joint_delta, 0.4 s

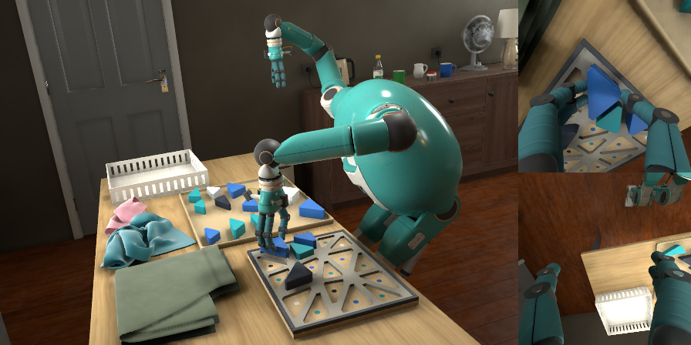R joints 84 130 -14 108 -45 116 120, 299 -400 1093, 0 0 -100, 0 100 0, 126, tips 0 -75 146, 12 74 147, -12 74 147. L joints 105 101 -78 98 -78 81 -111, 496 451 811, 0 0 -100, -68 -73 0, 42, tips 0 30 145, 12 -30 147, -12 -30 147. Torso joints 319. Base. Camera 658 1480 1361, -12 -94 -33, -98 16 -9

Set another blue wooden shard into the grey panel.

R501500500500500500500500i500500500m500500500 L490498497502497487501485t500491498i500507499m500508498 B500500500
